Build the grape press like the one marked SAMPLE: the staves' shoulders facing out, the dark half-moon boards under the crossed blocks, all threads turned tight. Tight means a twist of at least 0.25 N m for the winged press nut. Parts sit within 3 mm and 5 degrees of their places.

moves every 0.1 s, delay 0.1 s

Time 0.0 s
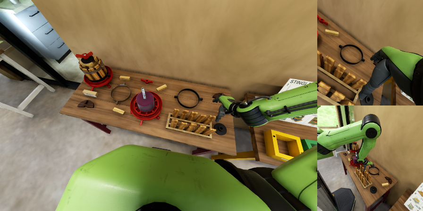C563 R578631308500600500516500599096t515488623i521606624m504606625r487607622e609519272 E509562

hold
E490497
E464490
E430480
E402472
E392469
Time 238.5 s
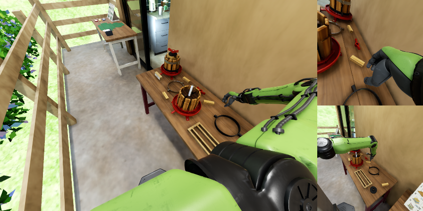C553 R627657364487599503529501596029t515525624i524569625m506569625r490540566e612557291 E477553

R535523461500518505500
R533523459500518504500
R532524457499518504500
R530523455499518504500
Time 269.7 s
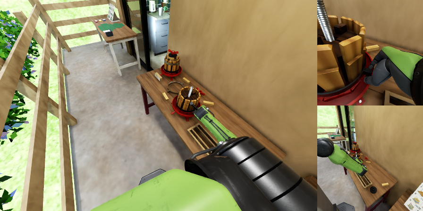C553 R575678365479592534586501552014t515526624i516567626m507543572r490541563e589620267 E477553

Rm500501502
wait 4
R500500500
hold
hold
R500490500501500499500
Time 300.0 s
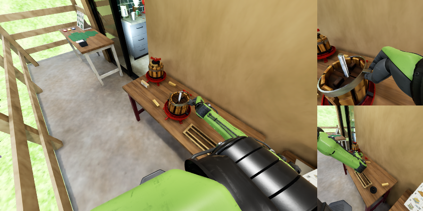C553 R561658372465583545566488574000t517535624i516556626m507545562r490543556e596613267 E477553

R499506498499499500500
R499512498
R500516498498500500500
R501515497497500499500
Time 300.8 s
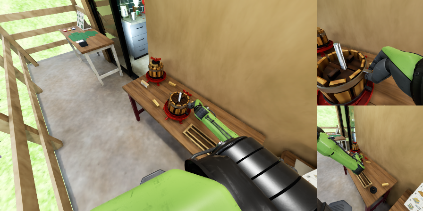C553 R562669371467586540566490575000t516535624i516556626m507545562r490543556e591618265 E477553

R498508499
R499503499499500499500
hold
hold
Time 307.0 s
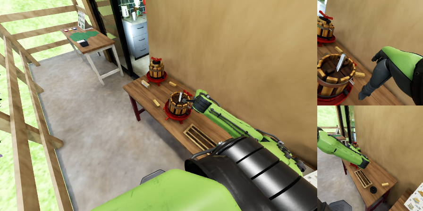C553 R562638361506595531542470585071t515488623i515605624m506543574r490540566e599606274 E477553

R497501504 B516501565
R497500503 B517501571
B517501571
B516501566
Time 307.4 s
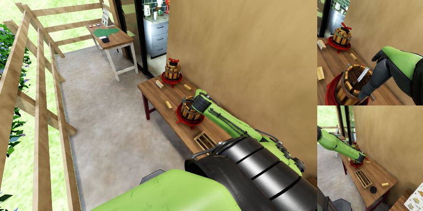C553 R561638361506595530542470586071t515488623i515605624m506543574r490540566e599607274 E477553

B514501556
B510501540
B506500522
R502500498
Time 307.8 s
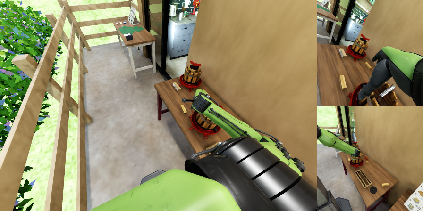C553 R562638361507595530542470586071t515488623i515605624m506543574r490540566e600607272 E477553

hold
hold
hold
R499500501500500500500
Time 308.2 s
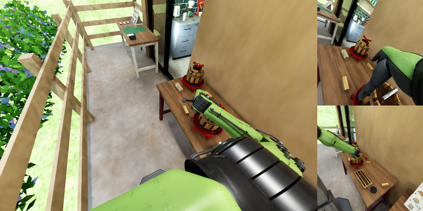C553 R562638361506595530542470585071t515488623i515605624m506543574r490540566e600606272 E477553

hold
hold
hold
R504506507499499498500
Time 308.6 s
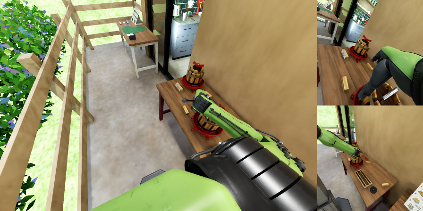C553 R562638361506595530542470585071t515488623i515605624m506543574r490540566e601606272 E477553

R508513516497497495500
R513521525495495492500
R516526530494493490500
R516532532492491489500
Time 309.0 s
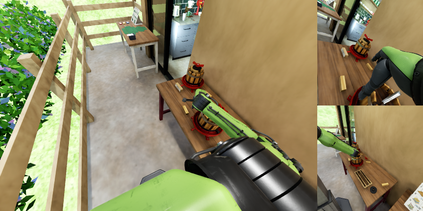C553 R566644368513596526536471589071t515488623i515605624m506543574r490540566e595612274 E477553

R515535532491490488500
R512537529491489489500
R509537527491488489500
R504537523492487490500
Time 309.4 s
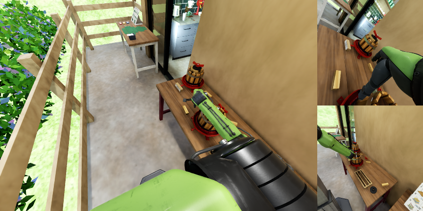C553 R572659380525595516518479596071t515488623i515605624m506543574r490540566e583619281 E477553

R500536520492487491500
R495536516492486491500
R491534514492486491500
R488531511493486492500
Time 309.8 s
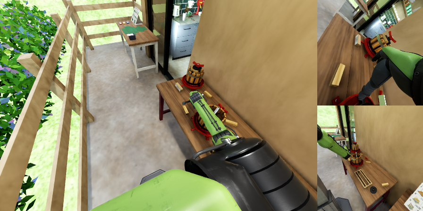C553 R571674388535593510497490599071t515488623i515605624m506543574r490540566e570622288 E477553

R487526509495488494500
R488520506496490496500
R491514504497493497500
R495507502499496498500
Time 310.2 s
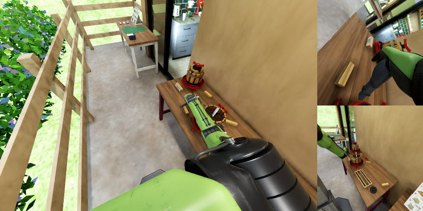C553 R567684391541591509481498598071t515488623i515605624m506543574r490540566e562623293 E477553

R498502500
R499500500500500500500
hold
hold
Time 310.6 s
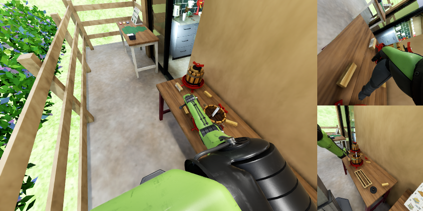C553 R566685392542590510479499598071t515488623i515605624m506543574r490540566e562623293 E477553

R500500500
R500505500e501506499
R500513499e501514499
R500521499e500521499
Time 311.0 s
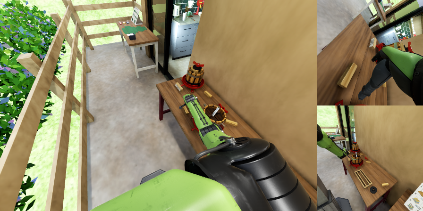C553 R566685391542590510479499598071t515488623i515605624m506543574r490540566e562623293 E477553

R500523500e500522500
R500521501e500522500
R499514500e500516500
hold
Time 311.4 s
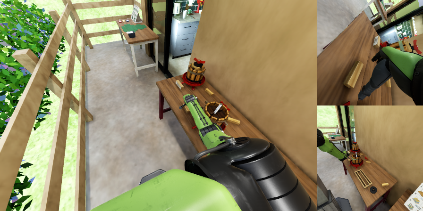C553 R566685391542590509479499598071t515488623i515605624m506543574r490540566e562623293 E477553

R500500500
hold
hold
R499507501500499500500
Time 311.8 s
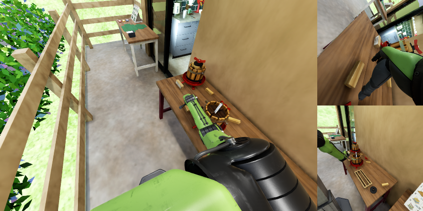C553 R566685391542590510479499598071t515488623i515605624m506543574r490540566e562623293 E477553

R498514502500498500500
R498518502500498500500
R498517502500498500500
R499517501499499501500
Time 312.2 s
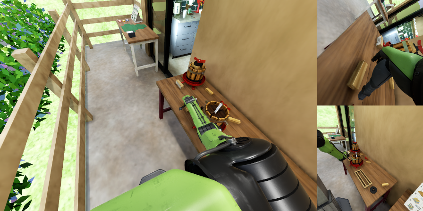C553 R565692392541591511476499597071t515488623i515605624m506543574r490540566e559622295 E477553

R500516501
R500514500
R499511499500499501500
R499506499
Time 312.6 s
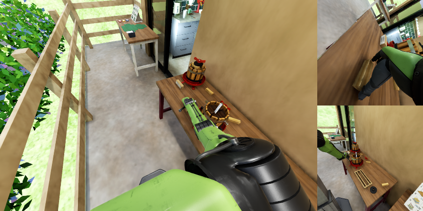C553 R565697392540591510476500597071t515488623i515605624m506543574r490540566e556621299 E477553

hold
R500500500500500500500
R500500500t500504501i500496501
Rt500505501i500495501
Rt500507501i500495501
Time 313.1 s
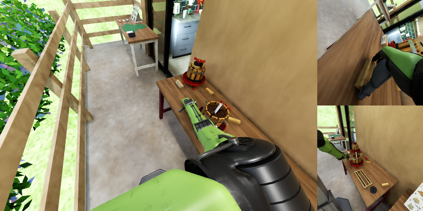C553 R565698392540591510475500597068t515489623i515601625m506543574r490540566e555621299 E477553

Rt500506502i500499500
Rt500513503i500494501m500500498r500500498
Rt500520504i500487503m500500497r500500497
Rt501523504i501486503m500500497
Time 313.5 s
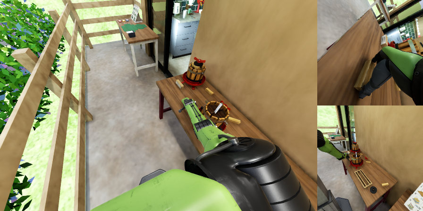C553 R565698393540591510475500597066t515490623i515598626m506543573r490540565e555621299 E477553

Rm500500497r500500497
Rt501520503i500485502m500500497r500500497
Rm500500497
Rm500500497r500500497
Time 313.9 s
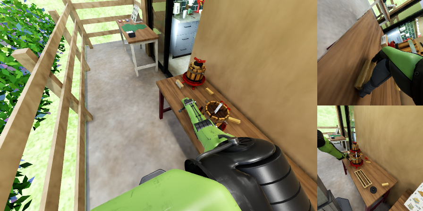C553 R565698393540591510475500597064t515492624i515598626m506543569r490540561e555621299 E477553

Rt501515503i501489502
Rt500506502i500497501m500500501r500500501
Rt499500500i501502500
Rt500499500i500503499
Rt500498499i500504499
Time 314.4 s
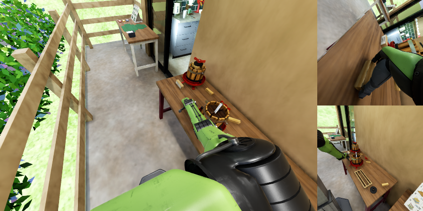C553 R565698392540591510475500597066t515490624i515599626m506543568r490540561e555621299 E477553

hold
hold
hold
hold
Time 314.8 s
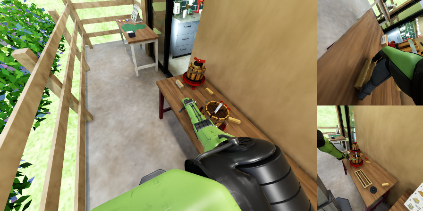C553 R565698392540591510475500597070t515488623i514602625m506543568r490540561e555621299 E477553

hold
Ri500501500m500500502r500500502
Ri500502499m500500503r500500503
Rm500500503
hold
Ri501503499
Ri501504499
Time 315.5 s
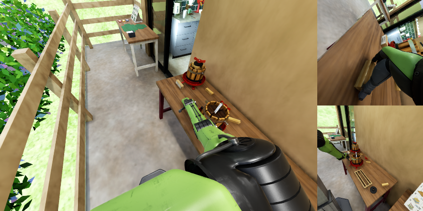C553 R565698392540591510475500597069t515487622i515601625m506543572r490540564e555621299 E477553

Ri501505498
hold
Ri500502499
hold
hold
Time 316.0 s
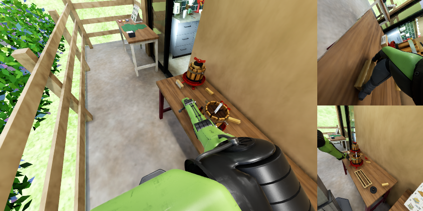C553 R565698392540591510475500597070t515487622i515601625m506543572r490540564e555621299 E477553

hold
Ri499504499
Ri499505498
hold
Ri500501500
Ri500499501
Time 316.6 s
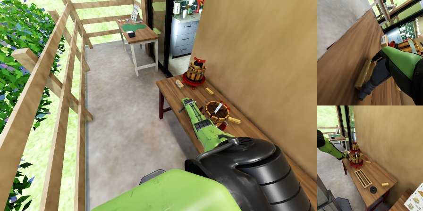C553 R565698392540591510475500597072t515488623i515606623m506543572r490540564e555621299 E477553

hold
hold
hold
hold
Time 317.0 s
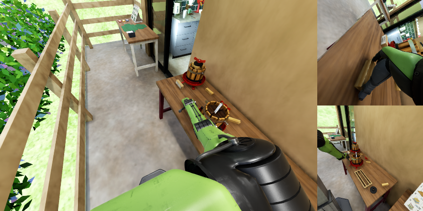C553 R565698392540591510475500597070t515488623i515602625m506543572r490540564e555621299 E477553

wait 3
Rt500508502i500496501m500500503r500500502
Rt500509502i500495501
Rt500504502i500498501
Rt501509503i501496501m500500499r500500499
Rt501510503i501495501m500500497r500500498
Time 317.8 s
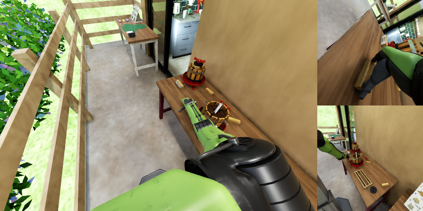C553 R565698393540591510475500597067t515490623i515599626m506543574r490540566e555621299 E477553

Rt501510503r500500497
Rm500500497r500500497
Ri500496501m500500497
hold
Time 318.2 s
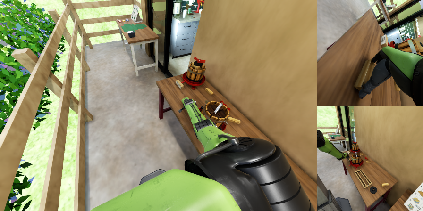C553 R565698393540591510475500597065t515491624i515599626m506543570r490540562e555621299 E477553

Rt500506502i500497501m500500499
Rt500502500i500499500m500500501
Rt500499500i500501500
Rt500498499i500502499
Rt500498500i500503499
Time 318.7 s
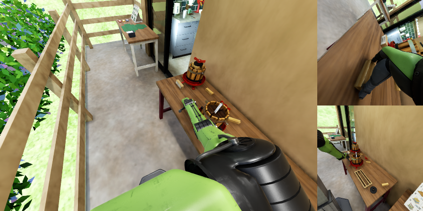C553 R565698392540591510475500597068t515488623i515600625m506543570r490540562e555621299 E477553

hold
Rt501499500i501503499
Ri501503499
Ri501504499
hold
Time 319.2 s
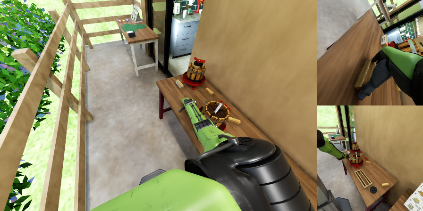C553 R565698392540591510475500597069t515487623i515600625m506543570r490540562e555621299 E477553

Ri500504499
Rm500500502r500500502
Rt500501500m500500503r500500503
Rr500500503
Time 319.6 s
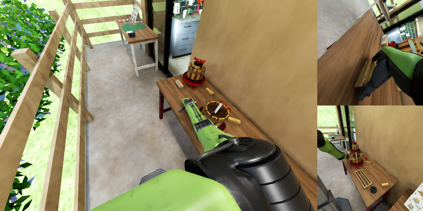C553 R565698392540591510475500597071t516487623i515604624m506543572r490540564e555621299 E477553

Ri500502499m500500502r500500502
hold
Rt500510502i500495501r500500501
Rt500511502i500495501
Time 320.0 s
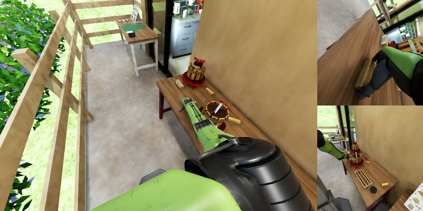C553 R565698392540591510475500597067t515489623i515601625m506543574r490540566e555621299 E477553

Rt500508501i500499500
Rt500509502i500496501r500500499
Rt500516503i500489502m500500497r500500497
Rt500521503i500483503
Rt500522503m500500497r500500497
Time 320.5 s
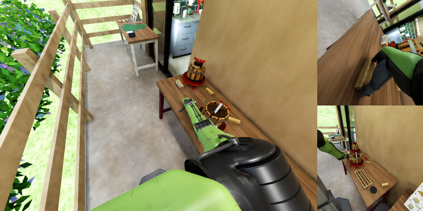C553 R565698393540591510475500597063t515492624i515598626m506543572r490540564e555621299 E477553

Ri501486502m500500497r500500497
Rm500500497
Rm500500497r500500497
Rm500500497r500500497
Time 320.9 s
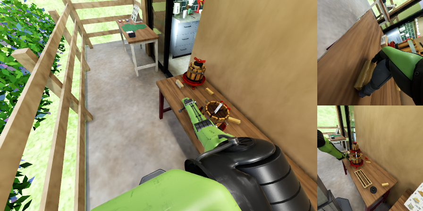C553 R565698393540591511475499597063t515492624i515598626m506543568r490540560e555621299 E477553

Rt500511502i500493502m500500499r500500499
Rt501500500i500501500m500500502r500500502
Rt500499500i500502500m500500502
Rt500497500i500503499
Rt500497499
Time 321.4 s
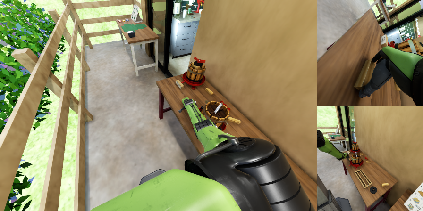C553 R565698392540591510475500597066t515490623i515599626m506543569r490540561e555621299 E477553

R500500500t500498499
Rt500499499i500503499
hold
Rt500500501
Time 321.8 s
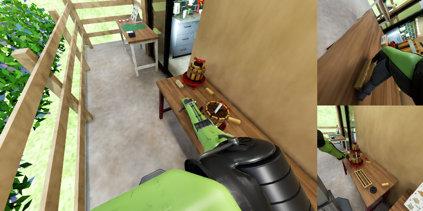C553 R565698392540591510475500597070t515487622i515600626m506543569r490540561e555621299 E477553

Ri500503499
hold
hold
Ri501503499
hold
hold
Ri500504498
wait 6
Ri500504498
hold
Ri500504498
Ri500504498
Ri500504498
Ri500504498
Ri500504498
hold
Ri500505497
Ri500505497
hold
Ri500501499
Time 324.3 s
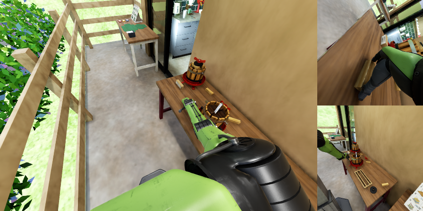C553 R565698392540591510475500597070t515487622i515600625m506543569r490540561e555621299 E477553

Ri500501500
Ri500501500
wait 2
Ri500501499m500500503r500500502
Ri500502499m500500504r500500503
Ri500503499m500500504r500500504
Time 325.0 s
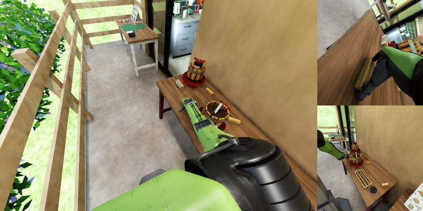C553 R565698392540591510475500597071t515487622i515602625m506543570r490540562e555621299 E477553

Rm500500503
Rt500501501i500502500
Rr500500501
hold
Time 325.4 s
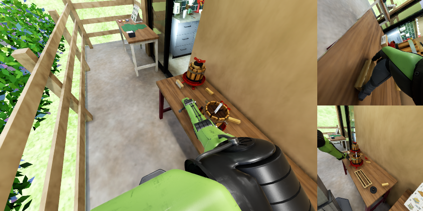C553 R565698392540591510475500597071t515488623i515606624m506543574r490540565e555621299 E477553

hold
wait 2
Rt501508501i500496501
Rt501509501i500495501
Rt500508501i500495501
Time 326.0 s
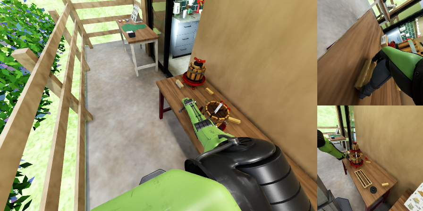C553 R565698392540591510475500597064t515492624i515600625m506543574r490540566e555621299 E477553

Rt500506502
Rt499512503i500491502m500500498r500500498
Rt500521504i500485503m500500497r500500497
Rt500522503i500485503m500500497
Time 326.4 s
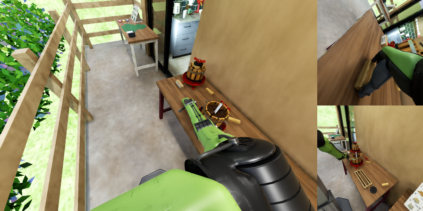C553 R565698393540591510475500597063t515492624i515598626m506543572r490540564e555621299 E477553

Rm500500497r500500497
Rm500500497r500500497
Rm500500497
Rm500500497r500500497
Rt500515502i500489502
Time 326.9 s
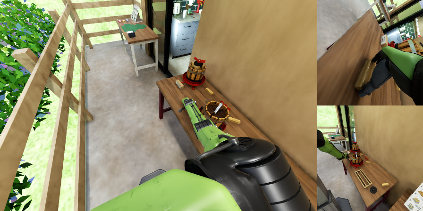C553 R565698393540591510475500597062t515493624i515598626m506543567r490540560e555621299 E477553

Rt500505501i500496501m500500501r500500501
Rt500499500i500501500
Rt500498500i500502500
Rt500498500i500503499
Rt500498499
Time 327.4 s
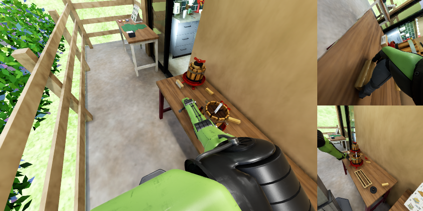C553 R565698392540591510476500597067t514490624i515600626m506543569r490540561e555621299 E477553

hold
Ri500501500m500500501r500500501
Ri500502499m500500503r500500503
Ri501503499m500500504r500500504
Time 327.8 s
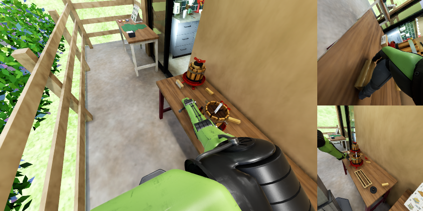C553 R565698392540591510475500597069t514488623i514602625m506543569r490540562e555621299 E477553

Rm500500504
hold
Ri500504499
hold
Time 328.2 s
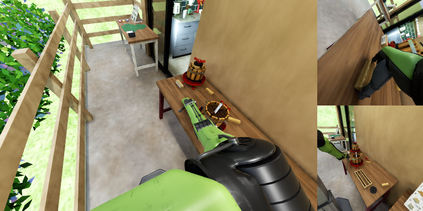C553 R565698392540591510475500597069t514488623i515602625m506543574r490540565e555621299 E477553

Rt501500500
Rr500500501
Ri500501500
Rm500500501
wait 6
Rt500510502i500496501
Rt500511502i500495501
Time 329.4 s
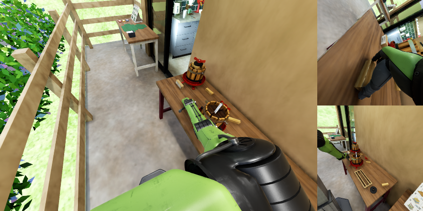C553 R565698392540591510475500597070t515488623i515604624m506543574r490540566e555621299 E477553

Ri500495501
hold
Rt500513502i500491502m500500497r500500498
Rt500521503i500485503r500500497
Rt500522503i500484503m500500497
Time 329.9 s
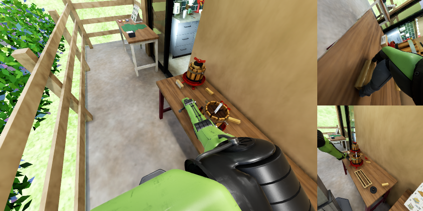C553 R565698393540591510475500597063t515493624i515599626m506543573r490540565e555621299 E477553

Rm500500497r500500497
Rm500500497r500500497
Rm500500497
Rt501521502m500500497r500500497
R500499500
